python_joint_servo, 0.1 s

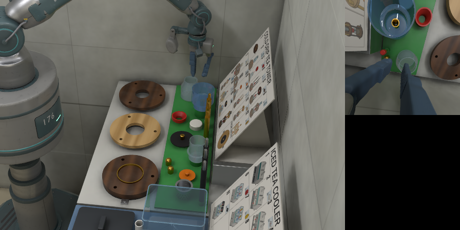R joints -43 57 76 0 47 -58, 522 450 126, 0 -1 -100, -98 -18 0, 26. Torso joints 238. Base. Camera 1070 -1076 1213, -30 72 -63, 92 40 2
arm.servo_j([-0.742, 0.995, 1.323, -0.006, 0.823, -1.006])
arm.gripper.move(0.026)
torso.move(0.238)
base.move(0.000, 0.000, 0.000)

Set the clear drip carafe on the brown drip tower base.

arm.servo_j([-0.742, 1.012, 1.318, -0.006, 0.812, -1.006])
